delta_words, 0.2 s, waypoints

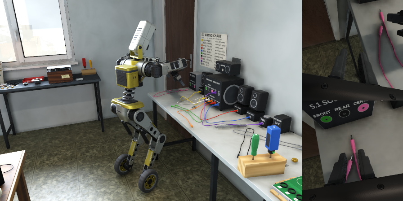R 292 630 2280, 55 82 16, 27 0 -96, 23. L 164 576 2408, 57 82 -9, -16 0 -99, 23. Base. Camera 698, -1 33 95, 100 4 0

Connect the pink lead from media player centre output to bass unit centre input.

R right 21 down 21 away 6 tipaway 0 L right 0 B500500500
